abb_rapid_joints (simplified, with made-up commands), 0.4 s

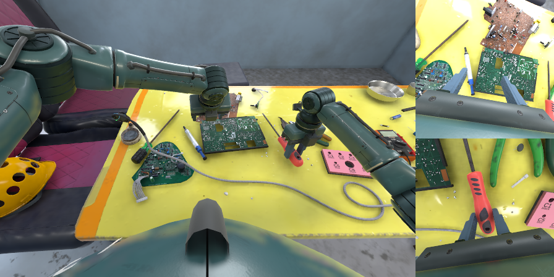R joints 42 36 -38 80 51 -103 10, 499 -294 649, -8 0 -100, 24 -97 -2, 35. L joints 96 5 -113 77 71 -66 87, 581 0 745, 47 7 -88, 13 -99 -1, 76. Torso joints 233. Base. Head 0 48. Camera 108 0 1159, 67 0 -74, 0 -100 0
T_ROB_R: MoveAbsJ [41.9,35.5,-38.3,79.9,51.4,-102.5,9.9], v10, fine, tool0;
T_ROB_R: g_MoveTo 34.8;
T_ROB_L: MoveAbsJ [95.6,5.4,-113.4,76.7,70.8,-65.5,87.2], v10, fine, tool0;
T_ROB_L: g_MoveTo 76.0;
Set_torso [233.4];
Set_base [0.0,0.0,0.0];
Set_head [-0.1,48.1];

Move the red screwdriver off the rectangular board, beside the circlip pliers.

T_ROB_R: MoveAbsJ [40.0,34.3,-36.9,79.2,50.0,-102.4,18.9], v40, fine, tool0;
T_ROB_R: g_MoveTo 0.4;
T_ROB_L: MoveAbsJ [92.7,3.6,-114.0,73.1,69.2,-63.9,86.8], v60, fine, tool0;
Set_base [-0.1,0.0,0.0];
Set_head [-0.2,48.0];
